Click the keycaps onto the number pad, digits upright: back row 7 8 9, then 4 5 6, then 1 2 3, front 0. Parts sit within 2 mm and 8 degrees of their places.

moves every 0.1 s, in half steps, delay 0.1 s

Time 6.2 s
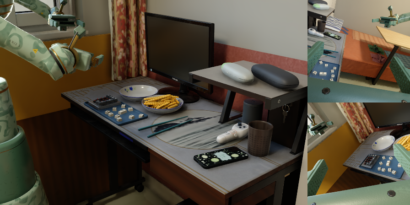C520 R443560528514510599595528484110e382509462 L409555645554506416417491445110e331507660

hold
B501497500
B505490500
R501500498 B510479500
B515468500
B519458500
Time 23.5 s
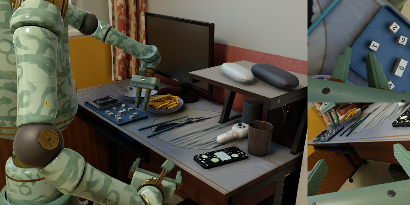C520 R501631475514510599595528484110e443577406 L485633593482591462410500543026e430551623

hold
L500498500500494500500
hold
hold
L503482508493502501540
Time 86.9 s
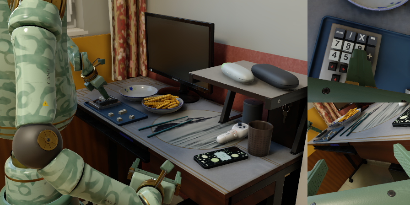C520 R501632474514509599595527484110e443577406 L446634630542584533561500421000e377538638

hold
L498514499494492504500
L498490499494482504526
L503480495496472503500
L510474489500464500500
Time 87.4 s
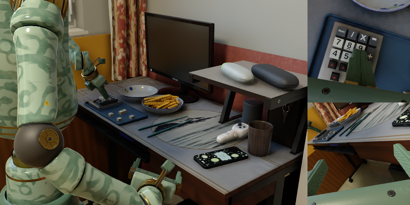C520 R501632475514510599595528484110e443578406 L446633630538586535567500426014e377538638

L515482478500460500500
L521490474500458500500
L525496470500460500500e552540489
L526498468500460500500
L527500466500460500500
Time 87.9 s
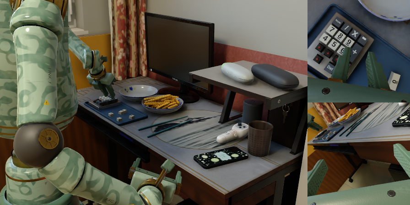C520 R501631475514510599595528484110e443577406 L451630624524586546589500454026e385546637

L525502465500458500500
L525502465500458500500
L525500465500460500500
L527498466500460500500
L527500466500458500500
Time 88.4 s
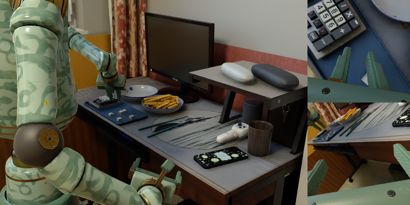C520 R501632475514510599595528484110e443577406 L458630615506586551599500489026e399557630

L526500464500458500500
L526500464500460500500
L526500464500460500500
L527500466500460500500
L527500466500460500500
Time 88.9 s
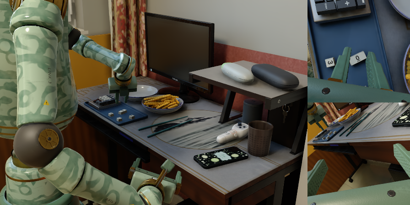C520 R501632475514510599595528484110e443577406 L465630606487586550597500526026e413565621

L526500464500460500500
L526500464500460500500
L526502464501458498500
L524506467501458498500
L521510470500460500500
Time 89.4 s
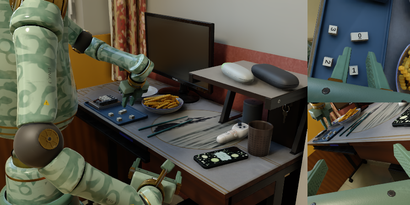C520 R501632475514510599595528484110e443577406 L472631597470586542580500559026e426567611

L515510478498466499500
L507510486498474499500
L503506495
L501502498500496500500
hold
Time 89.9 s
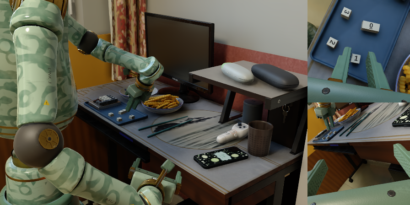C520 R501632475514510599595528484110e443577406 L474633593461586533565500576026e433567606

hold
L497514501
L497530501
L498532499500502500500
L501522498
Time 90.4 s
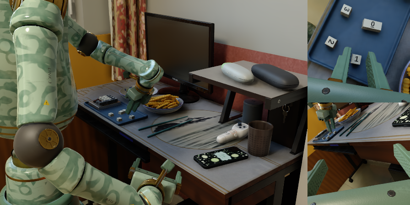C520 R501632475514510599595528484110e443577406 L474637593461586533565500576026e432568604

L500512500
L497506501
L498502499
hold
L500500500498500499474
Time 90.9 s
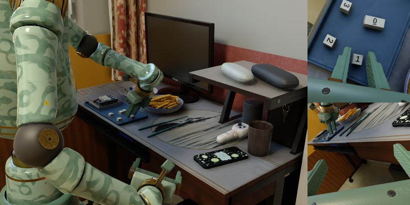C520 R501632475514510599595528484110e443577406 L474639593461586533565500576026e432570602

hold
hold
hold
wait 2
L500482500500508500500
L499464502500518500500
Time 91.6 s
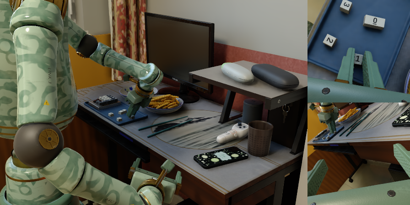C520 R501632475514510599595528484110e443577406 L474639593461586533566501575015e432570603

L495454506500528500500
L489454515502536501500
L482462525502540501500
L471476533500540500500
L465490537499540502500
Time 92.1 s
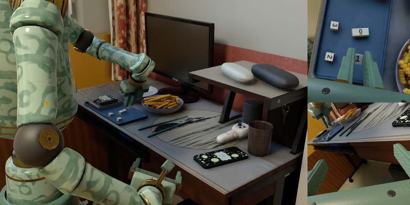C520 R501632475514510599595528484110e443577406 L471629596473586543585500553015e428566611

L463498540500540500500
L463500540502540501500
L463500540500540500500
L463500540500540500500
L463500540500540500500
